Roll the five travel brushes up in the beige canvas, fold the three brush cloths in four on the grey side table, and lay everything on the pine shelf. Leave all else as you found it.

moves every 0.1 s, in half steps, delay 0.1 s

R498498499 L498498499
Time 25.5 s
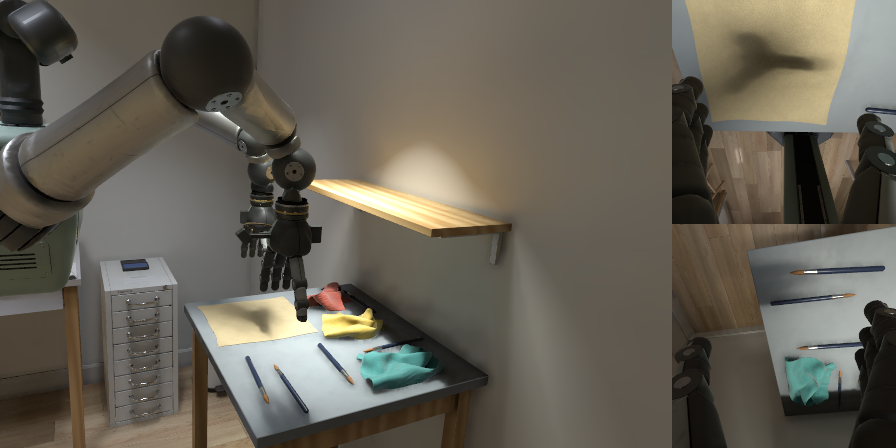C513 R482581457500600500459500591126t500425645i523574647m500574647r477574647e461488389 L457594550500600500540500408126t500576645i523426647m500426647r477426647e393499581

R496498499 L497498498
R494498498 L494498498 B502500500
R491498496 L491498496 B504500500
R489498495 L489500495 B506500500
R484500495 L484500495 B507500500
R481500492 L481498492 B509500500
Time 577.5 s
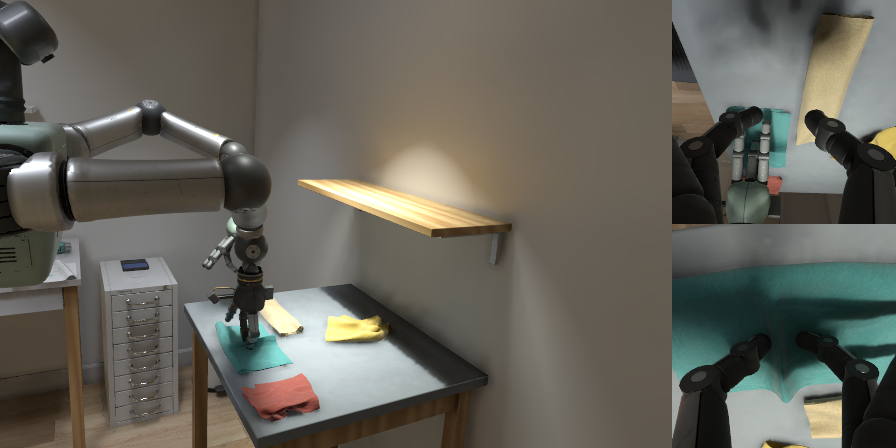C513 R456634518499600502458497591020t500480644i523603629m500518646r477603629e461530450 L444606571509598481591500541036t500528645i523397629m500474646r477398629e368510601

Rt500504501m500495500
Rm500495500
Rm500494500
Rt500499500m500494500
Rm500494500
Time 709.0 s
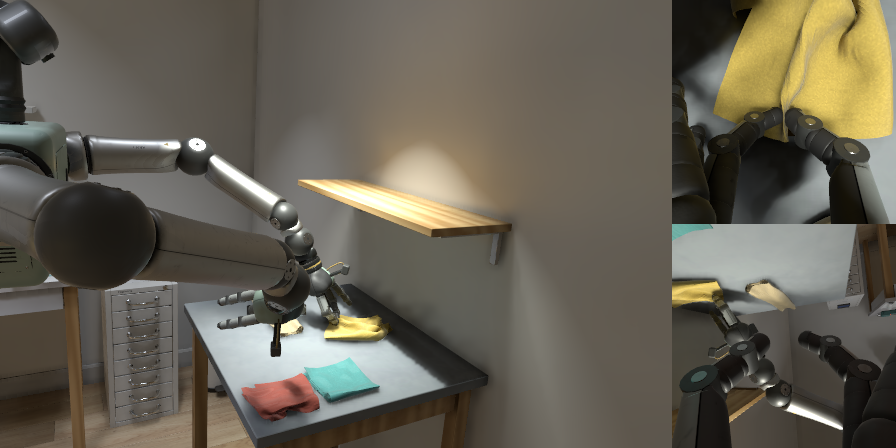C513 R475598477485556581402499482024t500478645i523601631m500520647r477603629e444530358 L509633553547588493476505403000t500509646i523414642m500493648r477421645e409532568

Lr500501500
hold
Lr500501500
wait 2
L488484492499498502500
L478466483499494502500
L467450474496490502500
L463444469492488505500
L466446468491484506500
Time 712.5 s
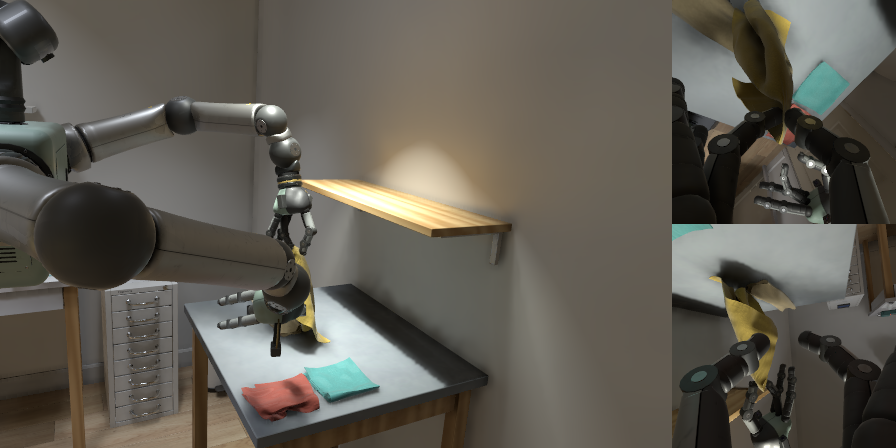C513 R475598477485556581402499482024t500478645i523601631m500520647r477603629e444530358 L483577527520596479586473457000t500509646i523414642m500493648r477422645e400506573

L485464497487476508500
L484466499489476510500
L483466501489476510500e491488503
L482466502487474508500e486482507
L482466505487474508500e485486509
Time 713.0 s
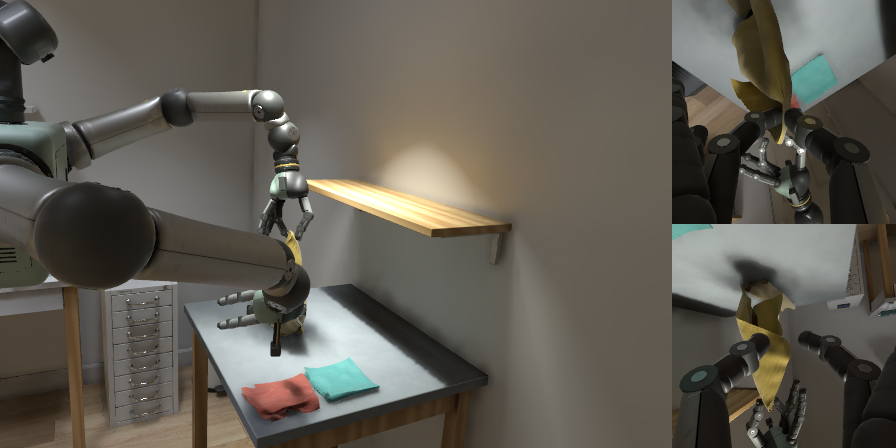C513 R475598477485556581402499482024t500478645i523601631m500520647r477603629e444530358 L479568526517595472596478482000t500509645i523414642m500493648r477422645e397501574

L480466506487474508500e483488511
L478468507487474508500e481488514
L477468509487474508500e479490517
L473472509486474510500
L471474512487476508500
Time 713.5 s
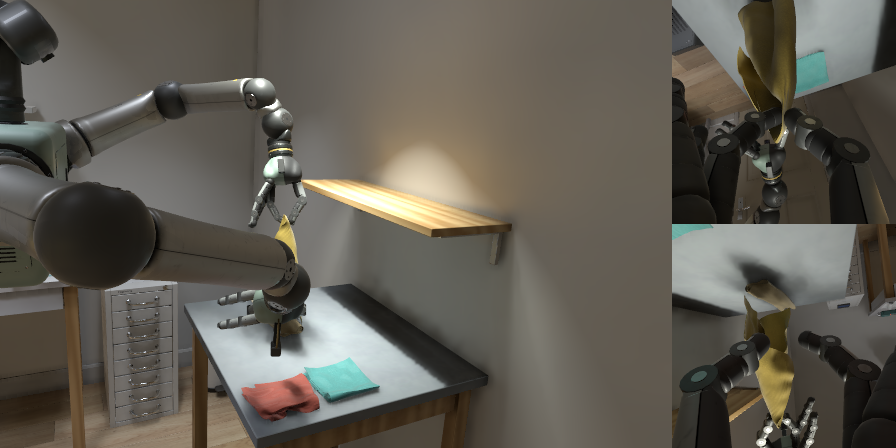C513 R475598477485556581402499482024t500478645i523601631m500520647r477603629e444530358 L474559527517592466598485509000t500509645i523414642m500493648r477422645e391497578

L465476518487476508500e469500530
L458480525489474510500e459494533
L453484529489478510500e457500536
L453486531490480508500
L463490528492484505500
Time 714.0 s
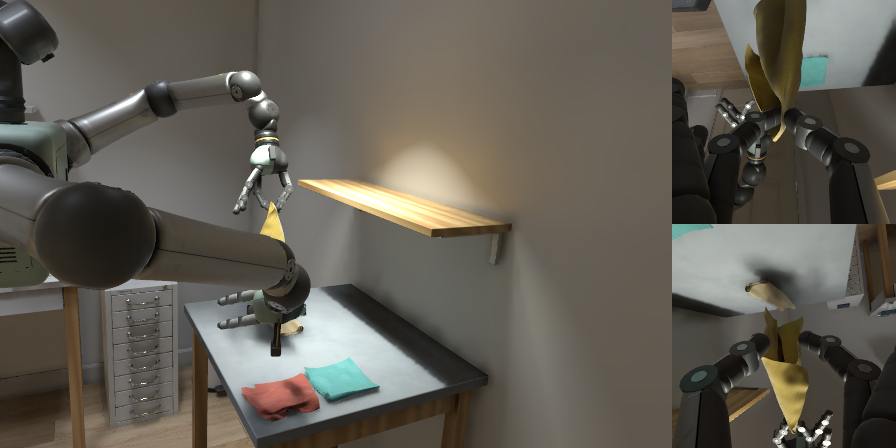C513 R475598477485556581402499482024t500478645i523601631m500520647r477603629e444530358 L465554533518590460595496532000t500509645i523414642m500493648r477422645e380497588

L470492521495488504500
L483496511
L493498503
hold
hold
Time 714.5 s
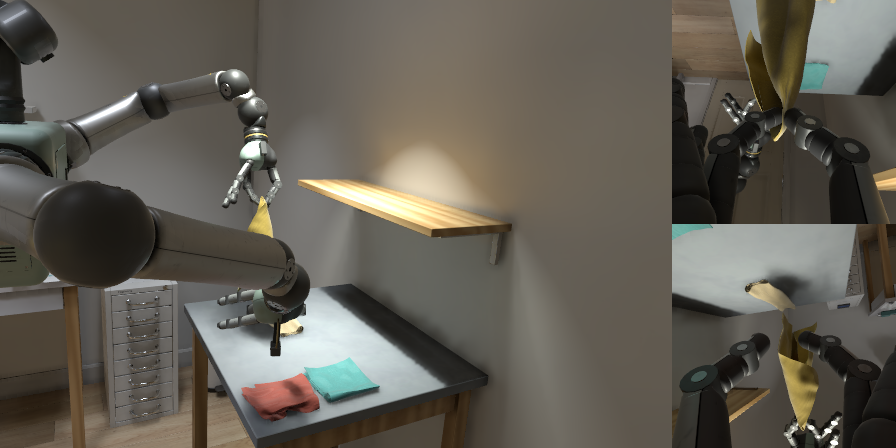C513 R475598477485556581402499482024t500478645i523601631m500520647r477603629e444530358 L459552537519589458591500541000t500509645i523414642m500493648r477422645e374498593

L497498501
hold
hold
hold
hold
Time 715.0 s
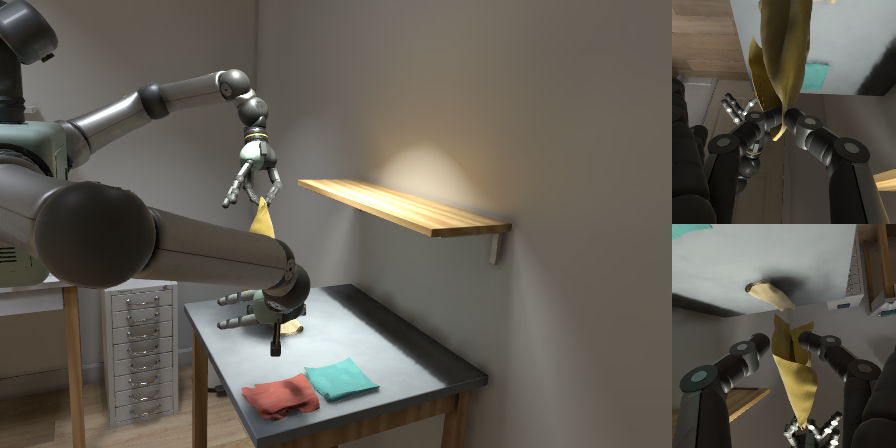C513 R475598477485556581402499482024t500478645i523601631m500520647r477603629e444530358 L459552537519589458591500541000t500509645i523414642m500493648r477422645e374498593

hold
hold
hold
hold
hold
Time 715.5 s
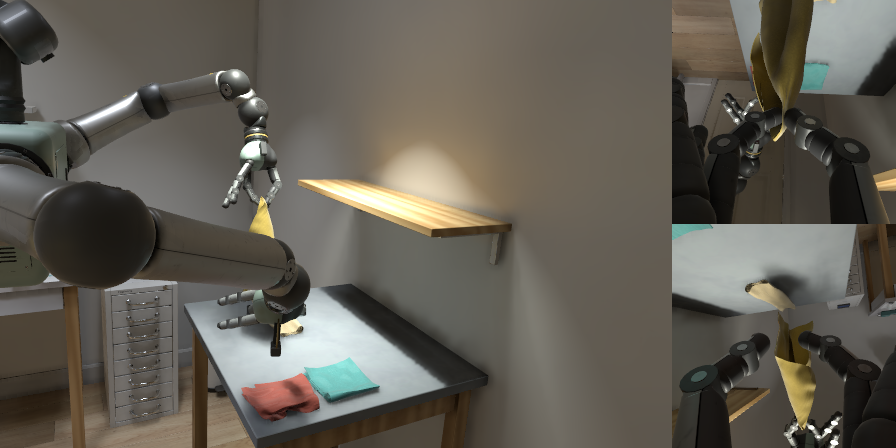C513 R475598477485556581402499482024t500478645i523601631m500520647r477603629e444530358 L459552537519589458591500541000t500509645i523414642m500493648r477422645e374498593

hold
hold
hold
hold
hold
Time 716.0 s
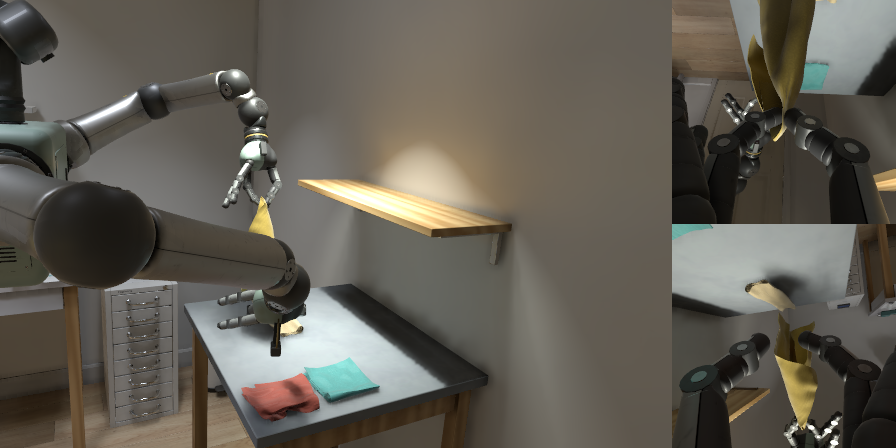C513 R475598477485556581402499482024t500478645i523601631m500520647r477603629e444530358 L459552537519589458591500541000t500509645i523414642m500493648r477422645e374498593

hold
hold
hold
hold
hold
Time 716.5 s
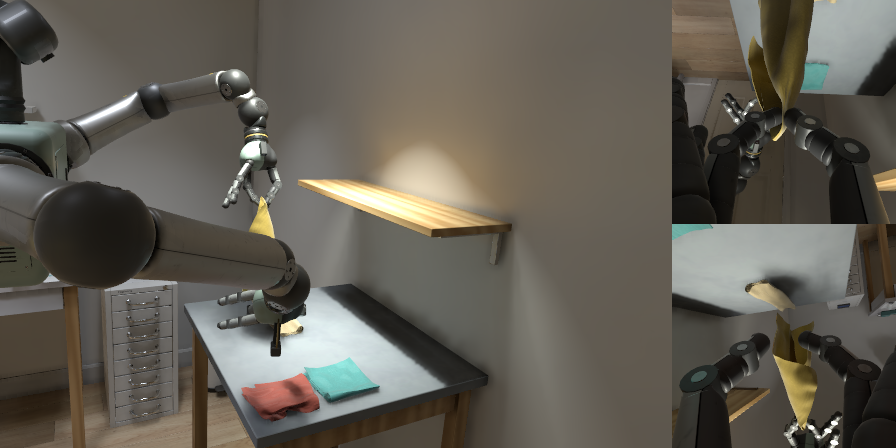C513 R475598477485556581402499482024t500478645i523601631m500520647r477603629e444530358 L459552537519589458591500541000t500509645i523414642m500493648r477422645e374498593

hold
hold
hold
hold
hold
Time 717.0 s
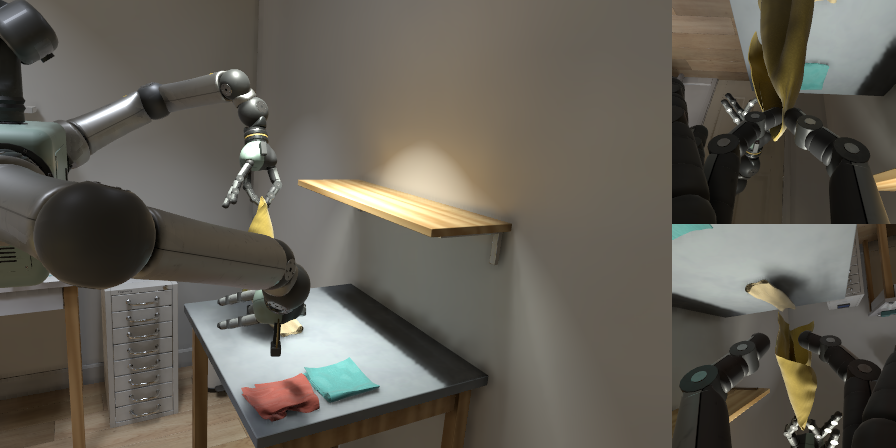C513 R475598477485556581402499482024t500478645i523601631m500520647r477603629e444530358 L459552537519589458591500541000t500509645i523414642m500493648r477422645e374498593

hold
hold
hold
hold
hold
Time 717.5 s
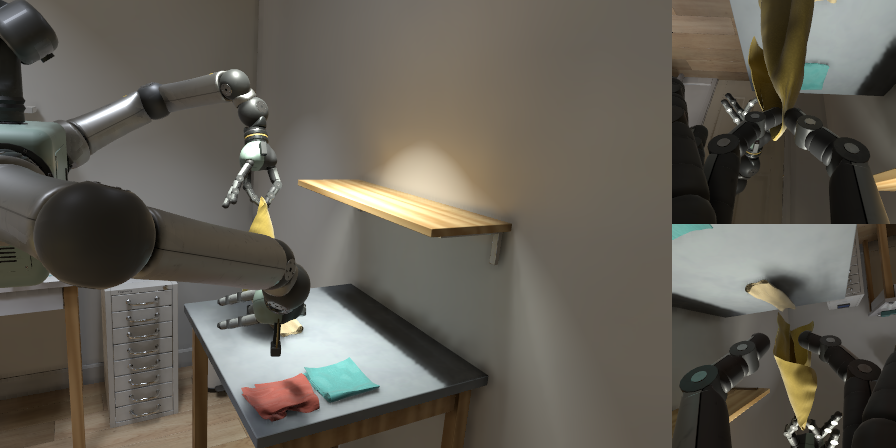C513 R475598477485556581402499482024t500478645i523601631m500520647r477603629e444530358 L459552537519589458591500541000t500509645i523414642m500493648r477422645e374498593

hold
hold
hold
hold
hold
R492498509504502501500 L497494501498498499500
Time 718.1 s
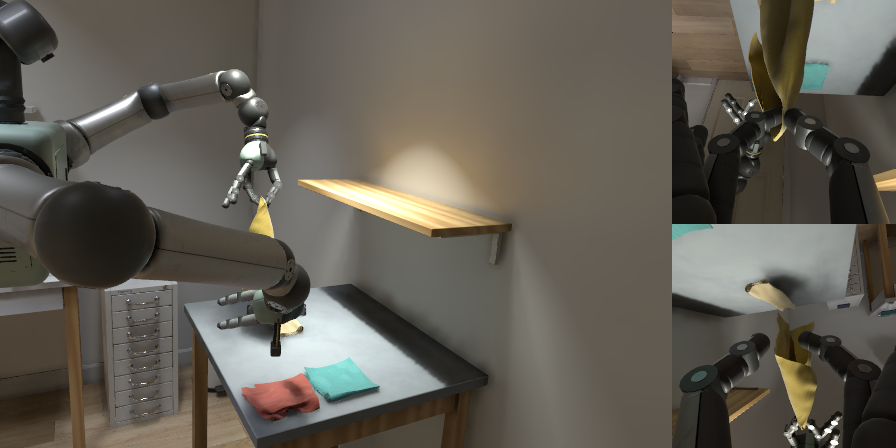C513 R475598477485556581402499482024t500478645i523601631m500520647r477603629e444530358 L459552537519589458591500541000t500509645i523414642m500493648r477422645e374498593

R485496519510502499500 L497490501498496499500
R479494529514502500500 L496486499500494500500
R474494536518502502500 L496482499500492500500
R474496540519502503500 L497482501500492500500
R474496540518502502500 L497482501500492500500
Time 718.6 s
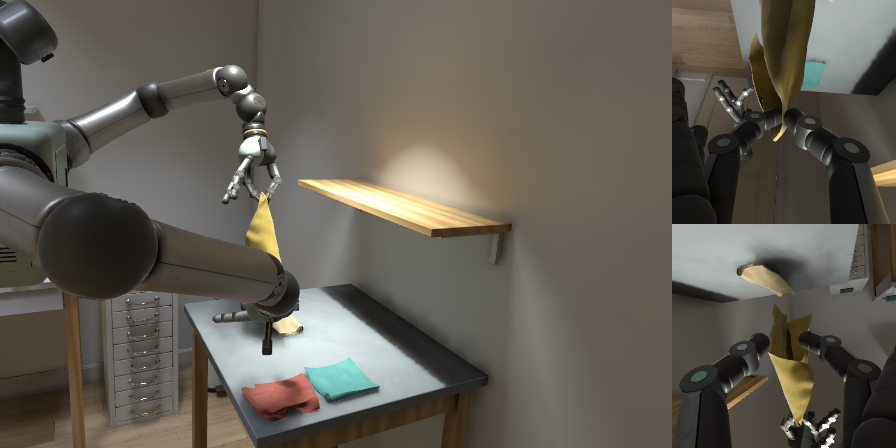C513 R470597484486546588401500484024t500478645i523601631m500520647r477603629e444532358 L459549537521588458589500545000t500509645i523414642m500493648r477422645e373498593

R473494542519504500500 L497482501500492500500
R473494542521504501500 L497482501500492500500e494484494
R472496539521502501500 L496480499500492500500e491478492
R472496539519502503500 L496480499500492500500e493482493
R472496539519504503500 L496482499500492500500e496488495
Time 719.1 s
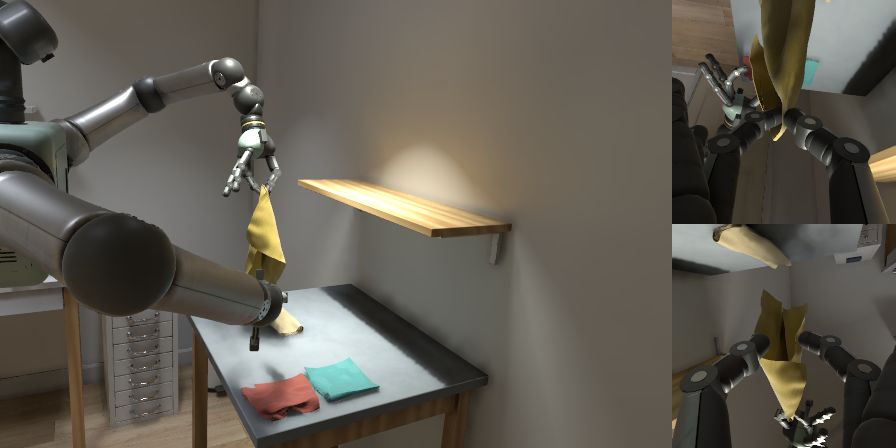C513 R464595495487530595401501486024t500478645i523601631m500520647r477603629e447538362 L459545537524589460586500552000t500509645i523414642m500493648r477422645e372494592

R474496540521504501500 L497482501500492500500
R474494540521502501500 L497480501500492500500
R474494540519502500500e520528535 L497480501500492500500
R472496539518504502500e521528538 L498482499500492500500
R473496537518504502500 L497482498498492499500
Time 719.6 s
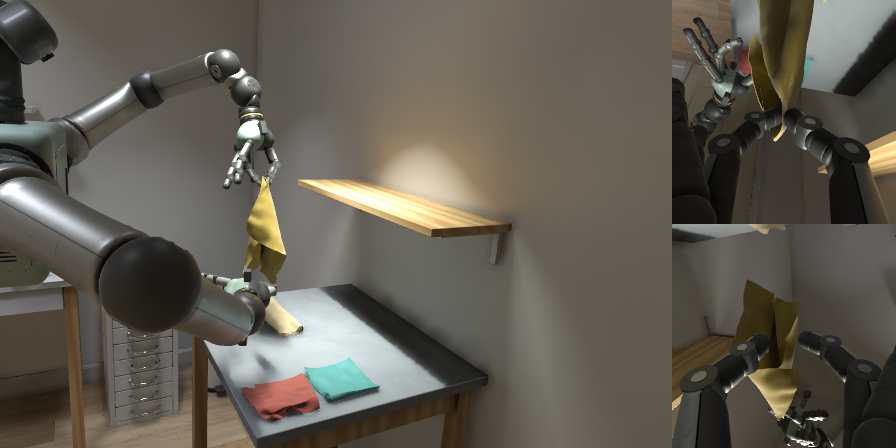C513 R457594506489512599401501489024t500478645i523601631m500520647r477603629e452545369 L459540537527589462581500558000t500509645i523414642m500493648r477422645e370491591

R477496535518502502500 L496484499500494500500
R479496532516502501500 L497484501500494500500
R482498524512502500500 L497488501500494500500
R487498516509502501500 L497492501e495488497
R492496509
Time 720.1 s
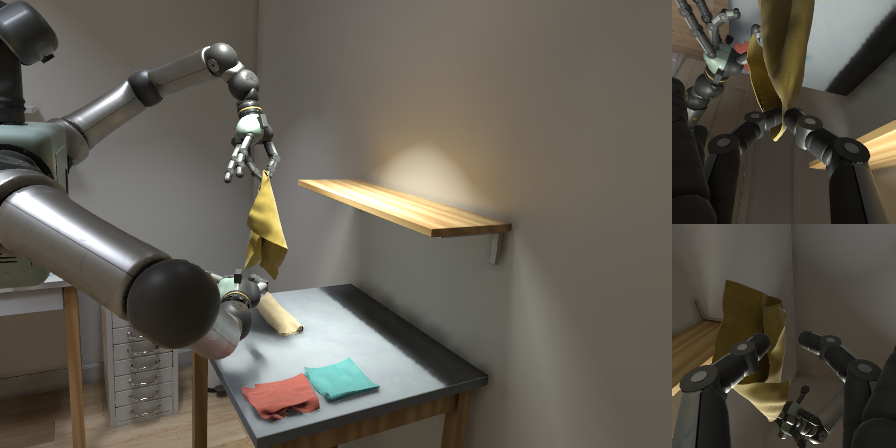C513 R452593515491498600400501491024t500478645i523601631m500520647r477603629e455554378 L459536537529589464578500563000t500509645i523414642m500493648r477422645e370490590

L497498498
hold
hold
hold
hold
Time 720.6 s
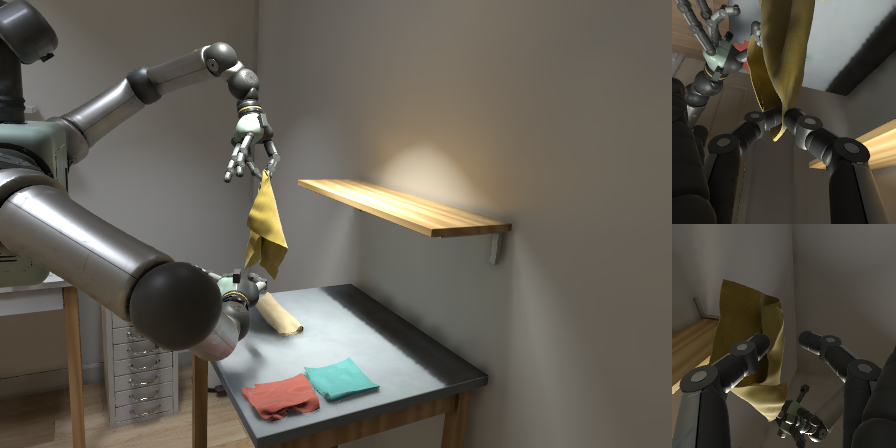C513 R452593515491496600400500491024t500478645i523601631m500520647r477603629e456555379 L459536537529589464578500563000t500509645i523414642m500493648r477422645e369489590

hold
hold
hold
hold
hold
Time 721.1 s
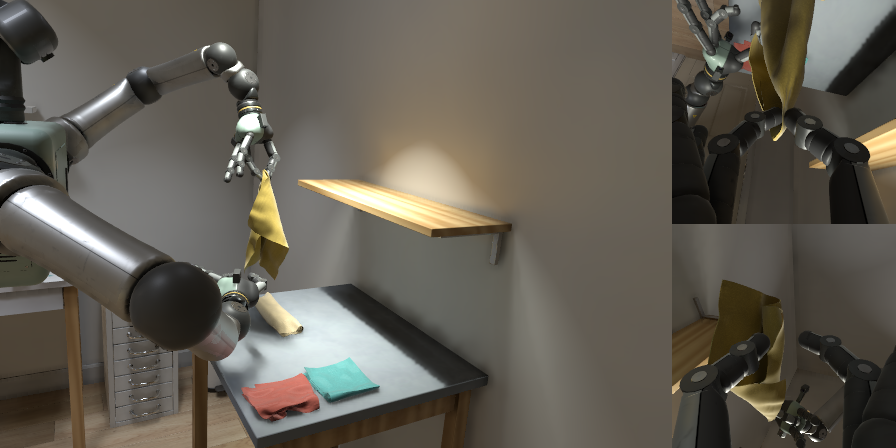C513 R452593515491497600400500491024t500478645i523601631m500520647r477603629e456555379 L459536537529589464578500563000t500509645i523414642m500493648r477422645e369489590

R497500501
R497498508
R496498517
R496498524
R495498530 L497498501
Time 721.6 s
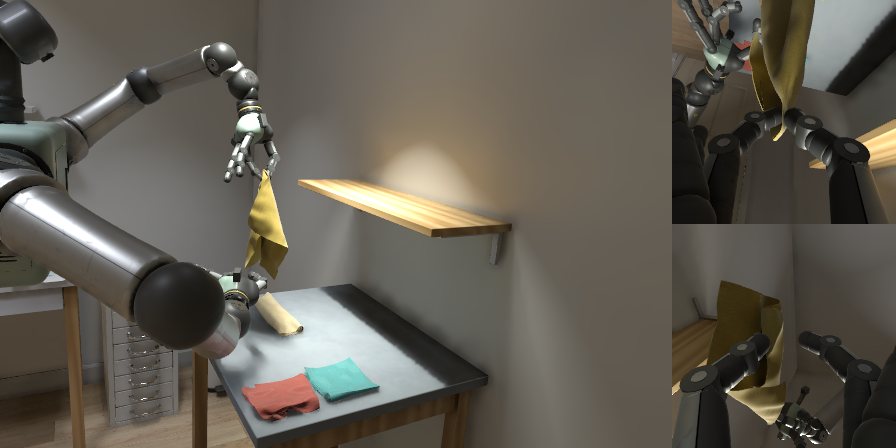C513 R451593518491496600400500491024t500478645i523601631m500520647r477603629e456556380 L459536537529589464578500563000t500509645i523414642m500493648r477422645e369489590

R495498533
R495498530
R495498526
R496498524
R497498519500498500500
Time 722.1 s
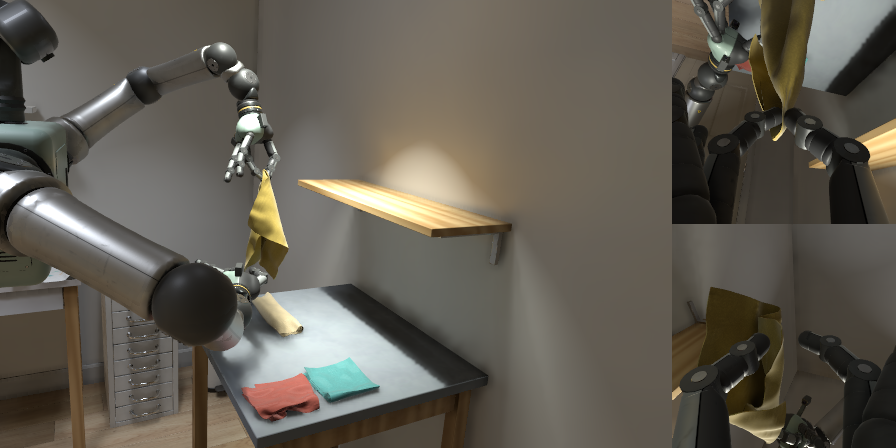C513 R451593526491497600400500491024t500478645i523601631m500520647r477603629e459558387 L459536537529589464578500563000t500509645i523414642m500493648r477422645e369489590

R496496514
hold
hold
hold
hold
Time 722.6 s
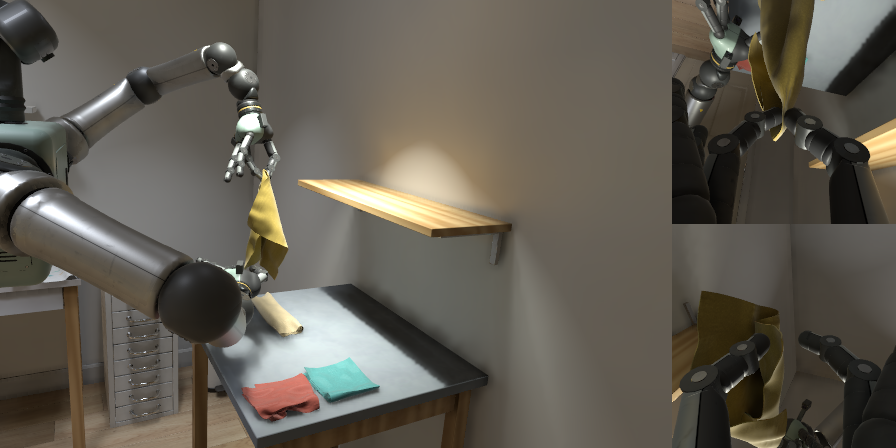C513 R450592528490497599400500490024t500478645i523601631m500520647r477603629e459558390 L459536537529589464578500563000t500509645i523414642m500493648r477422645e369489590

hold
hold
hold
hold
Rt500501500i500502498m500499500
Rt500505500m500495500
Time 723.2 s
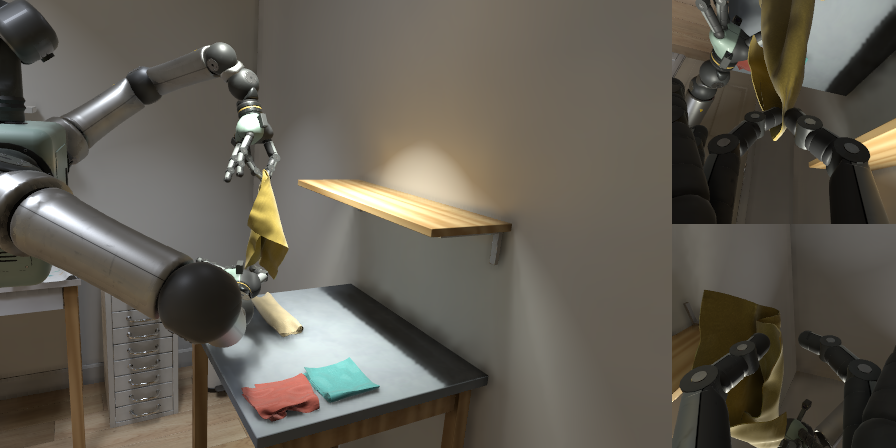C513 R451592528490497599400500490024t500478645i523601631m500520647r477603629e459558390 L459536537529589464578500563000t500509645i523414642m500493648r477422645e369489590

hold
Rt500505500m500495500
Rt500505500m500495500
Rt500505500m500495500
Rt500505500m500495500
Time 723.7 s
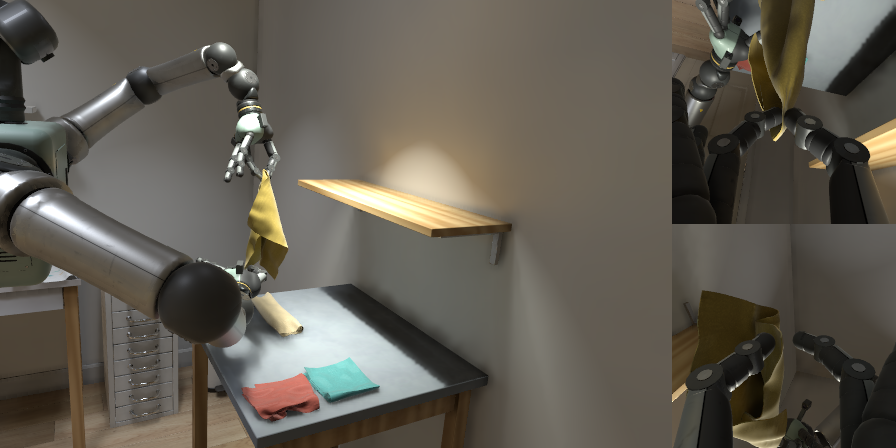C513 R451592528490497599400500490015t500483645i523600631m500515647r477603629e459558390 L459536537529589464578500563000t500509645i523414642m500493648r477422645e369489590

Rt500505500m500495500
Rt500505500m500495500
Rt500505500m500494500
Rt500505500m500495500
Rt500508496i500501499m500487494r500498502
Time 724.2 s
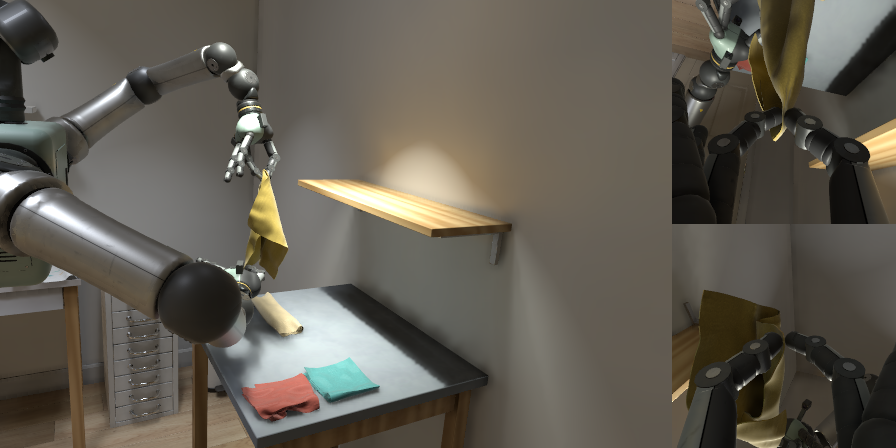C513 R451592528490497599400500490000t500490645i523600631m500508647r477603629e459558390 L459536537529589464578500563000t500509645i523414642m500493648r477422645e369489590

Rt500519490i500498501m500473484r500494505
Rt500527484i500495504m500462473
Ri500494505r500494505
Ri500495504r500494505
Ri500496502r500494505
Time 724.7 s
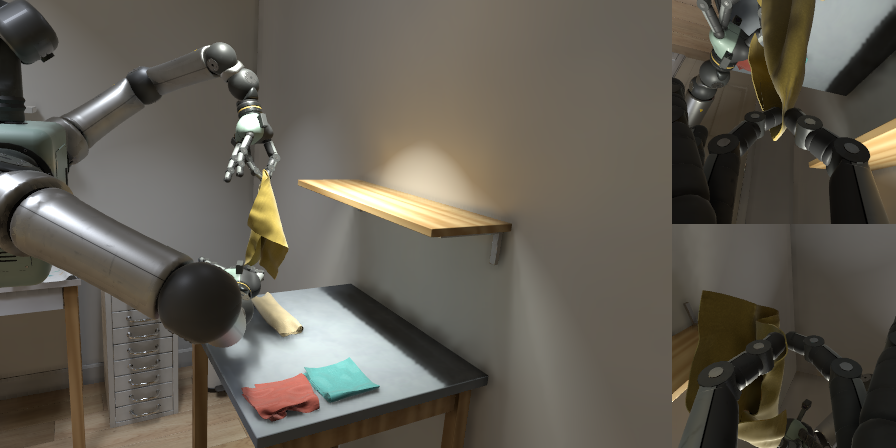C513 R450592528490497599400500490000t500493644i523594637m500507647r477597634e459558390 L459536537529589464578500563000t500509645i523414642m500493648r477422645e369489590

Ri500497502r500493505
Rr500494504
Ri500495503r500497502
Ri500496503r500496502
Rr500496502
